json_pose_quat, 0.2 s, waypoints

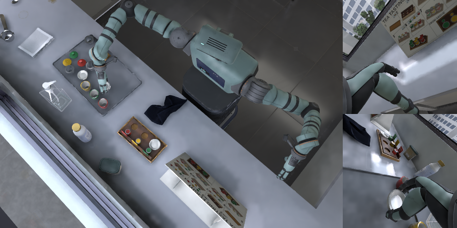R 522 -393 62, 0 0 -100, 75 66 0, 52, tips 13 7 105, 18 71 106, 3 73 105. L 253 562 145, 0 0 -100, -94 -34 0, 81, tips 13 10 103, 18 -89 104, 3 -89 105. Base. Camera 781 306 1479, -26 -22 -94, -68 73 2
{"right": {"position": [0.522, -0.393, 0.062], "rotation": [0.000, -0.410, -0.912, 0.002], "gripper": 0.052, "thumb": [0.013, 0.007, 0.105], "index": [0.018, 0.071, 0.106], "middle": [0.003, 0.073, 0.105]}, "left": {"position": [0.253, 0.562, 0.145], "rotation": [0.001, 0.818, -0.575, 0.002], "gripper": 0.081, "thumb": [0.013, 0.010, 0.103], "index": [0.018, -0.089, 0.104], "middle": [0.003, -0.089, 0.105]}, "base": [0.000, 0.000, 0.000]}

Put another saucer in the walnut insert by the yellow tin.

{"right": {"position": [0.528, -0.341, 0.064], "rotation": [-0.002, -0.423, -0.906, 0.001], "gripper": 0.037, "thumb": [0.013, 0.018, 0.104], "index": [0.018, 0.065, 0.105], "middle": [0.003, 0.067, 0.104]}, "left": {"position": [0.253, 0.563, 0.145], "rotation": [-0.001, 0.817, -0.576, 0.001]}, "base": [0.000, 0.001, 0.000]}
